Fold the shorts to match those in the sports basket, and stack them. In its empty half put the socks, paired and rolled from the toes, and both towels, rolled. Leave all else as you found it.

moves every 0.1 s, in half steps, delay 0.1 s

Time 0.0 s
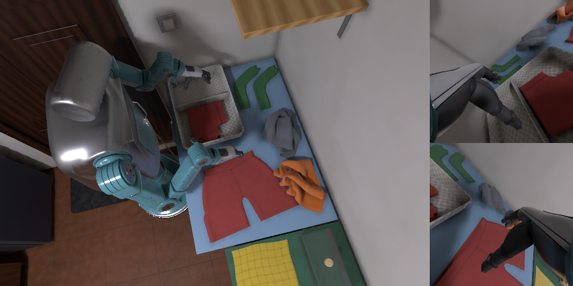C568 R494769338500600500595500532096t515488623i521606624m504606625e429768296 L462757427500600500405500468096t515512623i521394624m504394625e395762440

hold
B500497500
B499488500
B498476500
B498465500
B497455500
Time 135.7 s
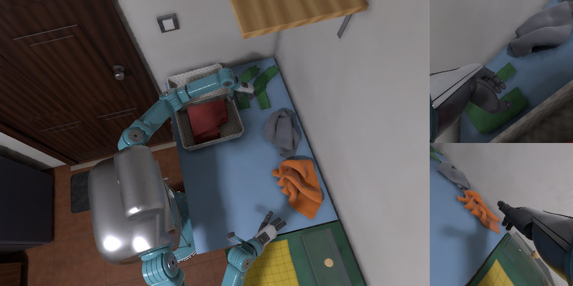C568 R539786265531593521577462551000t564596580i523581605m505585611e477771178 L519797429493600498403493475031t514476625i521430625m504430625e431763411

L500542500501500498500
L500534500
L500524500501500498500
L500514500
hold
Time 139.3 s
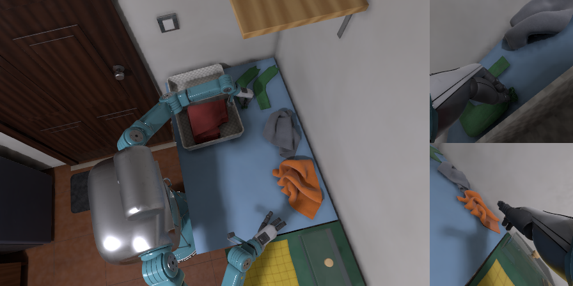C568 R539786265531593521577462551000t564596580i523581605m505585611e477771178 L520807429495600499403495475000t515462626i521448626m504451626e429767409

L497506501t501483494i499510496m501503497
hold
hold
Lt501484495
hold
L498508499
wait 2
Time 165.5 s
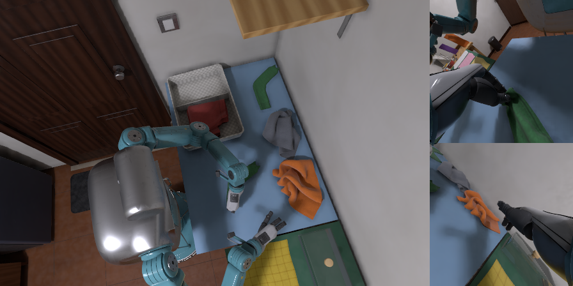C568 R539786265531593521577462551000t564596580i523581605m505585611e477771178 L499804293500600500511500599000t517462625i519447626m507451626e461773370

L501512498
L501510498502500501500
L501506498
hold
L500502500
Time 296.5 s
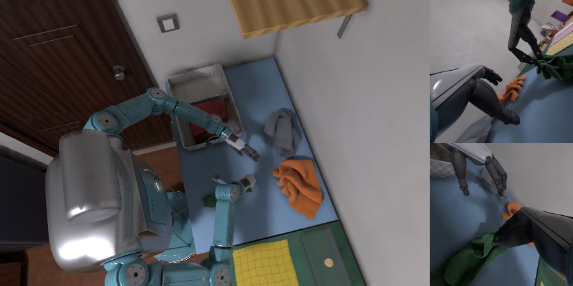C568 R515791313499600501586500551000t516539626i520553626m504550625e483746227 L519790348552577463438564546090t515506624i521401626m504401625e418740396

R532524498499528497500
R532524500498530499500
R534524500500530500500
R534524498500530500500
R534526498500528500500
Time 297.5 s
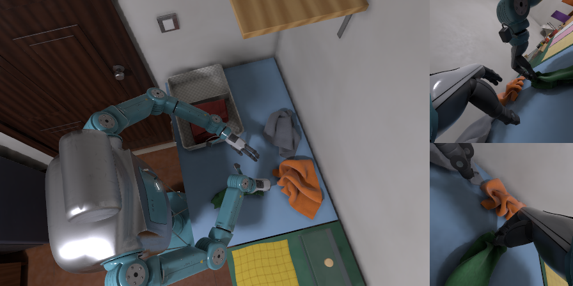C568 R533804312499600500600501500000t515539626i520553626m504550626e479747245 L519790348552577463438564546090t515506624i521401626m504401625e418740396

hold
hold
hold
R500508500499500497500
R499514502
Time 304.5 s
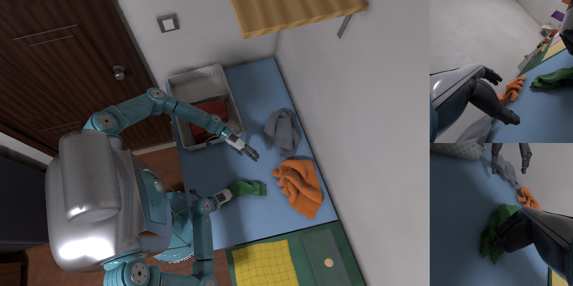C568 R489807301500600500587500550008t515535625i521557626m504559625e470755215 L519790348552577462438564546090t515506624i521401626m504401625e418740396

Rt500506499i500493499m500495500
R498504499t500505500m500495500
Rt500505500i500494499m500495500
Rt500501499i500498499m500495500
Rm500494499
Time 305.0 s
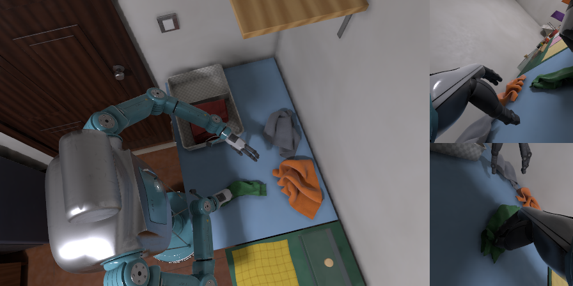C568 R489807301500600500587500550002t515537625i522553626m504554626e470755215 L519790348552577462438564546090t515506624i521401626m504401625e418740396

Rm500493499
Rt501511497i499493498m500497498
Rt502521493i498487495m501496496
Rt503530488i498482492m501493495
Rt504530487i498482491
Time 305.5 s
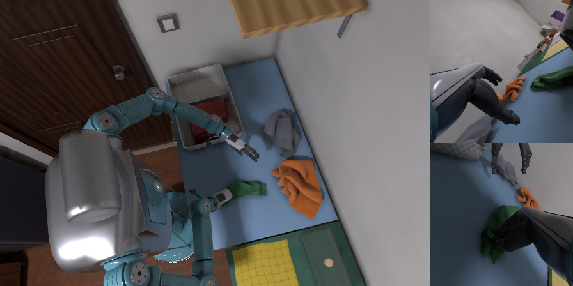C568 R489807301500600500587500550000t514536625i521552626m504552625e470755215 L519790348552577462438564546090t515506624i521401626m504401625e418740396

Rt504529488
R501506498
Ri497483492
R500504500
hold
hold
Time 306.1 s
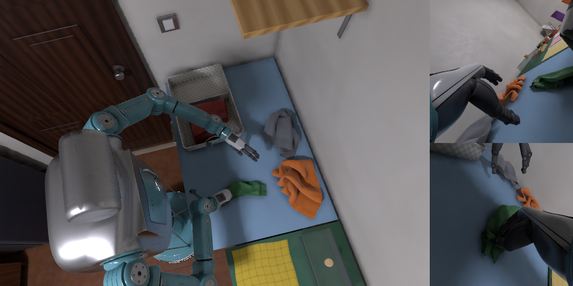C568 R489807301499600500587500550000t514537625i520552626m504552625e470755215 L519790348552577462438564546090t515506624i521401626m504401625e418740396

hold
R501506498
hold
R501504498
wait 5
R502484501
R504464499
R510438503501500498500
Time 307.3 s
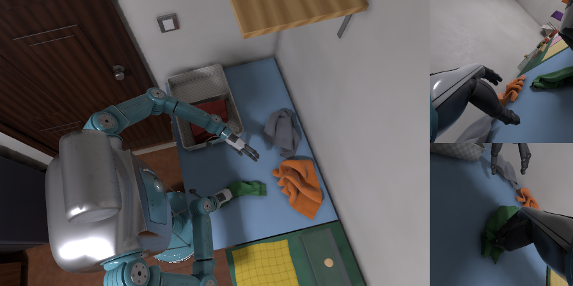C568 R489805301499600500587501550000t514537625i520552626m504552626e470755215 L519790348552577462438564546090t515506624i521401626m504401625e418740396

R513422504
R520414511498502499500e534478519
R527414515498504499500e537474529
R534416519500504500500e537474535
R539418523500504500500e536472539
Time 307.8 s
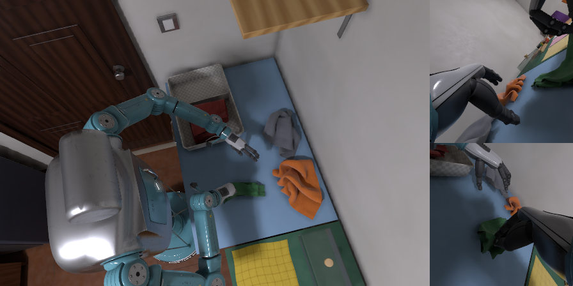C568 R494784303501600500588500548000t514537625i519552626m504552626e477750218 L519790348552577463438564546090t515506624i521401626m504401625e418740396

R537420522500506500500e535470543
R529418522500506500500
R513416517500508500500
R500414513500512500500
R493412508500516500500
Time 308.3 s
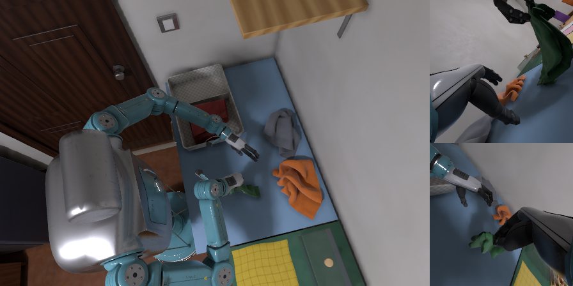C568 R501760309500600500591500541000t514537625i519552626m504552626e486741231 L519790348552577463438564546090t515506624i521401626m504401625e418740396

R489414507498516499500e533446546
R486428506498512499500e550414527
R487448502500510500500e552406508
R494472498e531440502
R498490499499502502500e510478501
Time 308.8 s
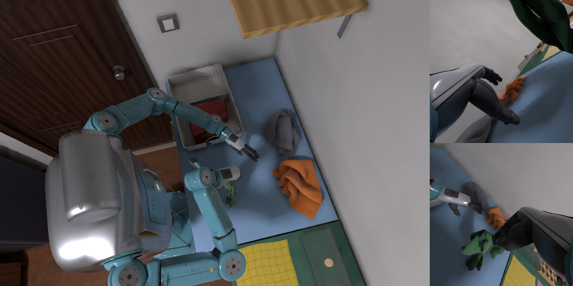C568 R498744309501600500595499532000t513537625i519552625m504552626e496724238 L519790348552577462438564546090t515506624i521401626m504401625e418740396

hold
hold
hold
hold
hold
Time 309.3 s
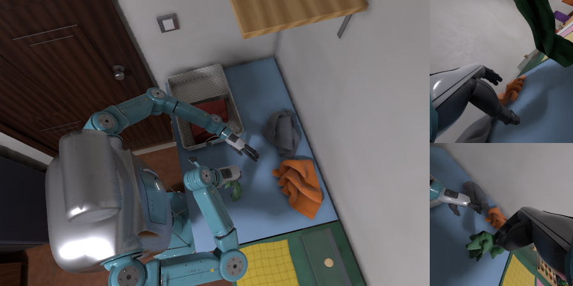C568 R498744309500600499595500532000t513537625i519552625m504552626e496724238 L519790348552577462438564546090t515506624i521401626m504401625e418740396

hold
hold
hold
hold
hold
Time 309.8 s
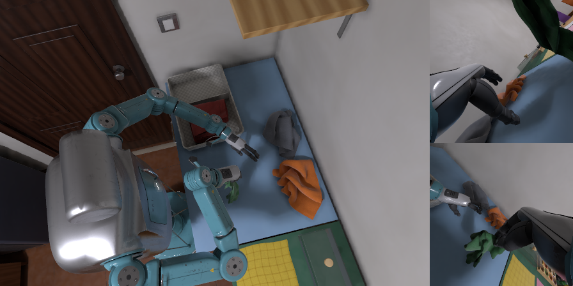C568 R498744309500600499595500532000t513537625i519552625m504552626e496724238 L519790348552577462438564546090t515506624i521401626m504401625e418740396

hold
hold
hold
hold
hold
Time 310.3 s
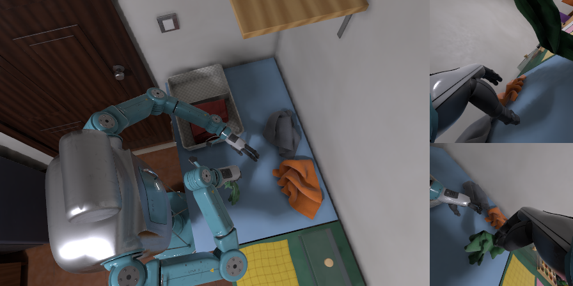C568 R498744309500600499595500532000t513537625i519552625m504552626e496724238 L519790348552577462438564546090t515506624i521401626m504401625e418740396

hold
hold
hold
hold
hold
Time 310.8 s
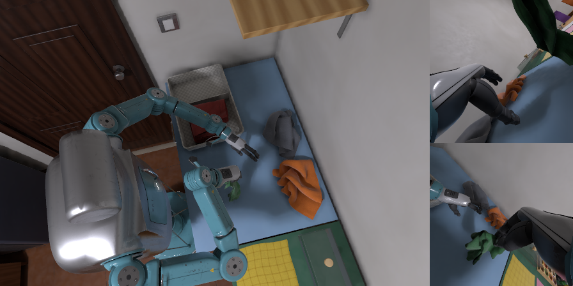C568 R498744309500600499595500532000t513537625i519552625m504552626e496724238 L519790348552577462438564546090t515506624i521401626m504401625e418740396

hold
hold
hold
hold
hold
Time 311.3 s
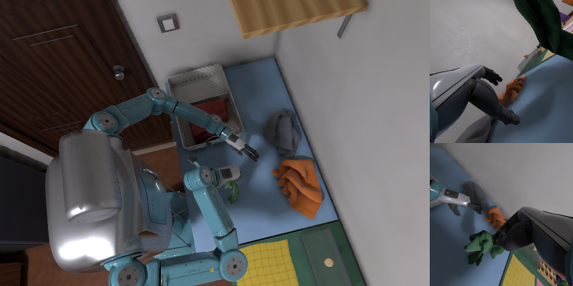C568 R498744309500600499595500532000t513537625i519552625m504552626e496724238 L519790348552577462438564546090t515506624i521401626m504401625e418740396

hold
hold
hold
hold
hold
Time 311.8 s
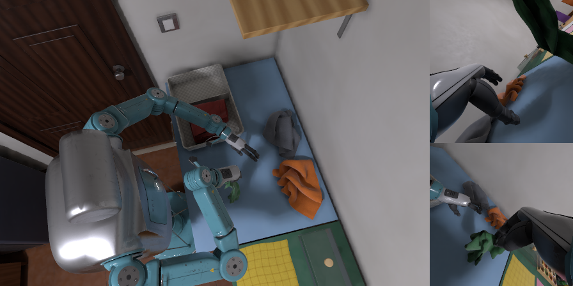C568 R498744309500600499595500532000t513537625i519552625m504552626e496724238 L519790348552577462438564546090t515506624i521401626m504401625e418740396

hold
hold
R496498499500494500500
R490494499500488500500e508484488
R482492496500480500500e513472479
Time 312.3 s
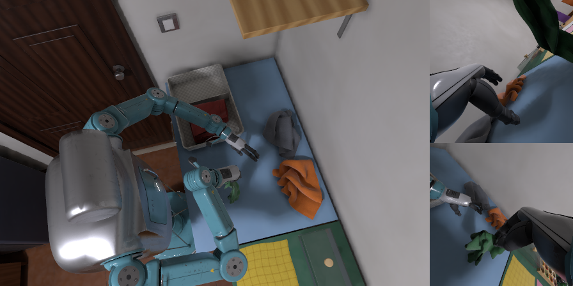C568 R497744309500600499594500534000t513537625i519552625m504552626e496724238 L519790348552577462438564546090t515506624i521401626m504401625e418740396

R476492496500474500500e515468473
R474492496500472500500e514468471
R474494496502470501500e512466470
R475496494501470503500e510468470
R475496494499472502500e507480473
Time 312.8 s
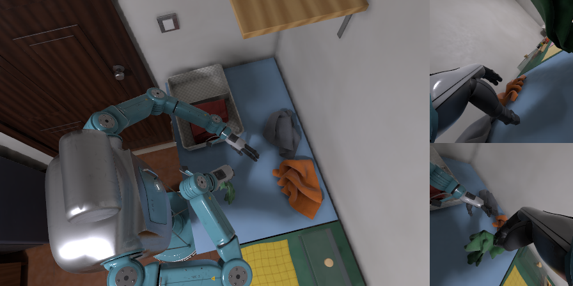C568 R491742308501600500583499556000t514537625i519552626m504552626e500715231 L519790348552577462438564546090t515506624i521401626m504401625e418740396

R477496495500472500500e501492477
R475498494500472500500e501496477
R473500493499470502500e498502479
R473500493499470502500e498504479
R471502493502472501500e498504479
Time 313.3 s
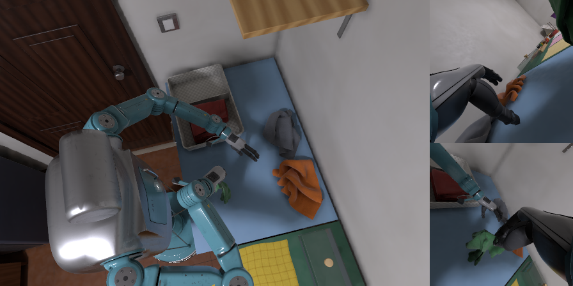C568 R484741306500600500563500577000t514537625i519552626m504552625e500713224 L519790348552577462438564546090t515506624i521401626m504401625e418740396

R468504490500472500500
R468506490500472500500
R469506492500472500500e493518483
R471508493499470502500e492518485
R475510494499470502500
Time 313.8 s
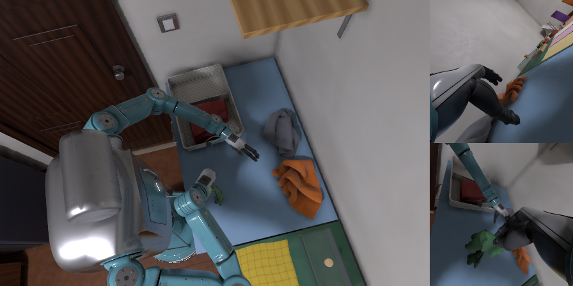C568 R475743304500600500541500591000t515537625i519552626m504551625e499716220 L519790348552577462438564546090t515506624i521401626m504401625e418740396

R481512494500472500500
R488516498500474500500
R499528504500482500500
R512542508
R524554512500502500500
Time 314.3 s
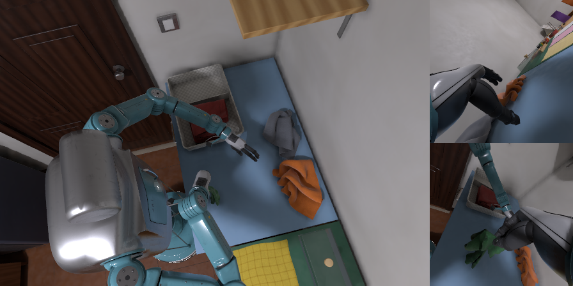C568 R473748304500600500524500597000t515538625i519552626m504551625e498718216 L519790348552577462438564546090t515506624i521401626m504401625e418740396

R531556516500508500500
R536554520500516500500
R539548521500524500500
R543544522502528501500
R547542524502528501500
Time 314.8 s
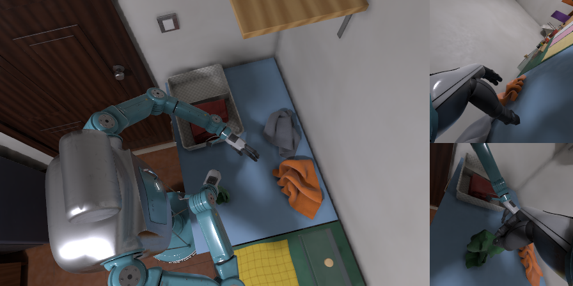C568 R482762309500600500536501593000t515537625i519552626m504551625e495725217 L519790348552577463438564546090t515506624i521401626m504401625e418740396

R550540522500526500500
R548538520501526498500
R544534518501528498500
R541532515501528498500
R538528512501528496500
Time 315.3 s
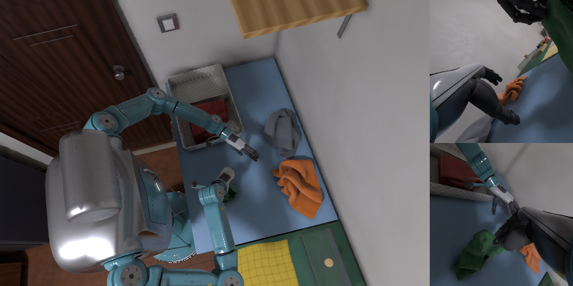C568 R495772315500600500560500580000t515537625i519552626m504551625e492732223 L519790348552577463438564546090t515506624i521401626m504401625e418740396

R535528509503528497500
R533524508503528497500e493512517
R532524506503530497500e492512518
R530522505502530494500e492514518
R530524505502528494500
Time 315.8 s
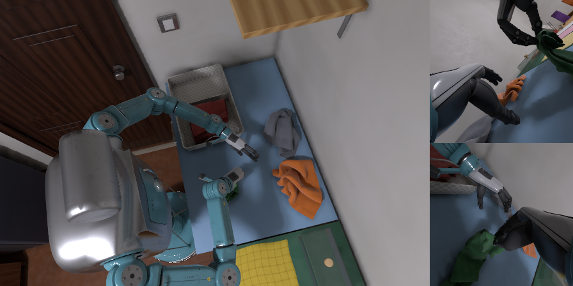C568 R504779317503600502579497561000t514537625i519552626m504551625e490736227 L519790348552577462438564546090t515506624i521401626m504401625e418740396

R530522503501528496500
R532522504503528497500
R534522505504528495500
R535524503502528494500
R539526504502526494500
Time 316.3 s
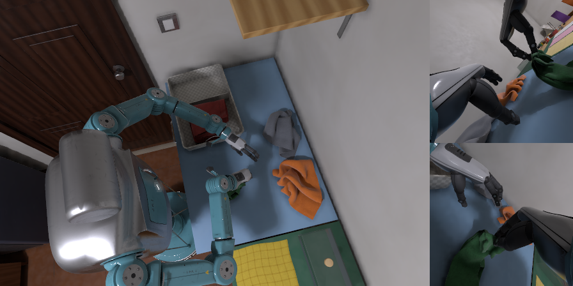C568 R512785318507600503591493541000t514537625i519552626m504551625e488740232 L519790348552577463438564546090t515506624i521401626m504401625e418740396

R542526505503524490500
R545528504504520487500
R547530503505516485500e494504517
R552532500503516484500e500496519
R554530501503514484500e499496523
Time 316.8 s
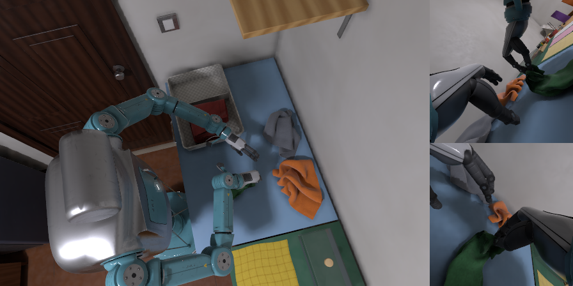C568 R524792319517599504596483523000t514538625i519552626m504552625e485742238 L519790348552577463438564546090t515506624i521401626m504401625e418740396

R546526502504512487500
R534518500503508490500
R517510499
R507504498501502498500
hold
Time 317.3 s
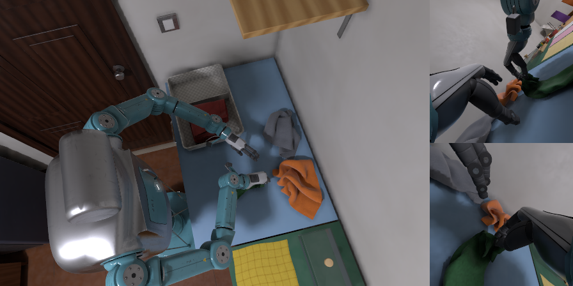C568 R534797319525597504596475515000t514538625i519552626m504552626e484742242 L519790348552577463438564546090t515506624i521401626m504401625e418740396

hold
hold
R497498501500500494500
R496496501501500490500
R496494501503498484500
R496494499502498480500
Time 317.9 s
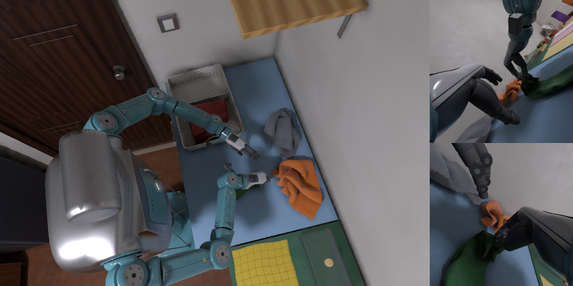C568 R533797319529596504595471515000t514538625i519552626m504552626e483743242 L519790348552577462438564546090t515506624i521401626m504401625e418740396

R494494498503498478500
R492496498504498476500
R490498499504498476500
R492498499505498477500
R492500499505498478500e494508500
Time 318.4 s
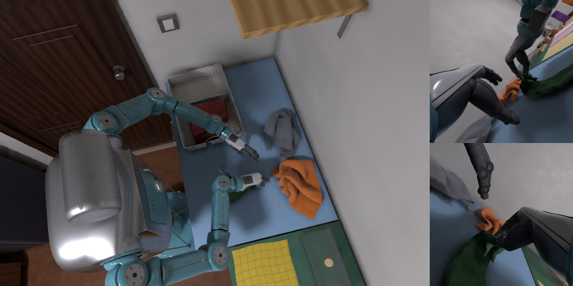C568 R532795319549587508585450515000t514538625i519552626m504552626e480747240 L519790348552577462438564546090t515506624i521401626m504401625e418740396

R490502497503498478500
R490502499504498476500
R488506498505498478500
R488508498505496478500
R486508498503496478500
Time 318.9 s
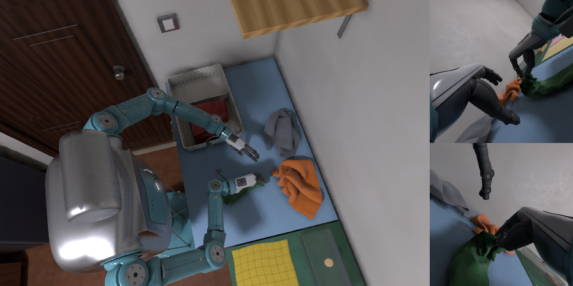C568 R530795319564576513575435514000t514538625i519552626m504552626e478749240 L519790348552577462438564546090t515506624i521401626m504401625e418740396

R487508496503498478500
R485508495504498482500
R482508496503496490500
R481508494501494496500
R479512493
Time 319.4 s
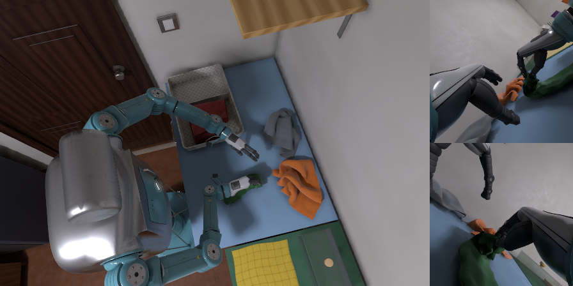C568 R527796318575564517563423514000t514538625i519552626m504552626e475752241 L519790348552577462438564546090t515506624i521401626m504401625e418740396

R477514493500496500500
R478510495500496500500
R485508495500496500500e502500494
R490506497
hold
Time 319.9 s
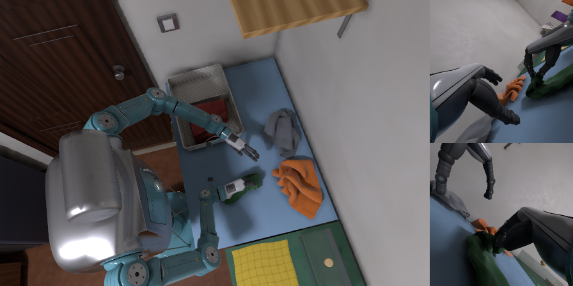C568 R521799317574564520562423517000t514538625i519552626m504552626e473753238 L519790348552577462438564546090t515506624i521401626m504401625e418740396

hold
hold
R504494501
R508488501
R514484502
R518484504
